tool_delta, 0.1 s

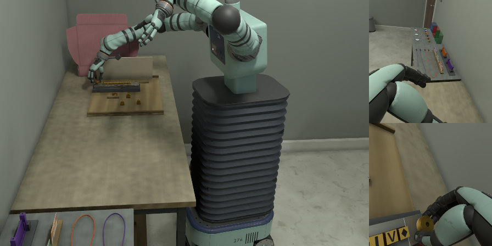R -426 799 1987, 1 100 1, -74 1 -67, 19, tips 13 23 105, 18 55 105, 3 54 105. L -150 401 1441, -78 63 -4, -24 -24 94, 81, tips 13 10 103, 18 -89 104, 3 -89 105. Base. Camera 860, 1 46 89, 100 -2 0

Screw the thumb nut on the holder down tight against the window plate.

R501501500499501545485t501508498i500496499m500495499 L500500501500500500500 B500500500
